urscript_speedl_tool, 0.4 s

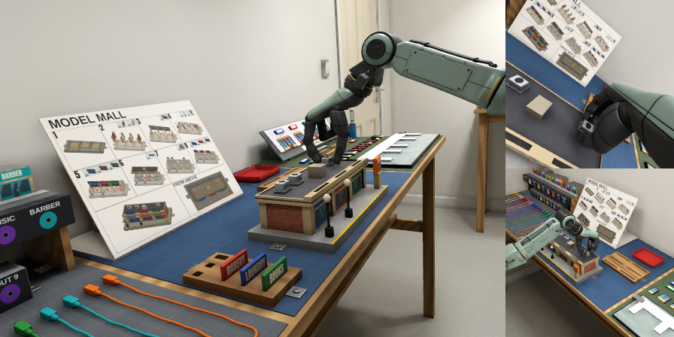R 158 176 879, -4 100 2, -82 -4 57, 27, tips 19 30 149, 31 76 150, 8 77 150, -13 51 69. Base. Camera 281, -2 21 98, 99 10 0

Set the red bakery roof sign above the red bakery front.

speedl(in_tool([0.102, -0.005, -0.080, 0.00, 0.00, 0.00]), a=5)
rq_move(221)
set_thumb([0.000, 0.022, 0.000])
set_index([0.000, -0.009, 0.000])
set_middle([0.000, -0.009, 0.000])
set_ring([0.000, -0.008, 0.025])
set_base([0.000, 0.000, 0.000])
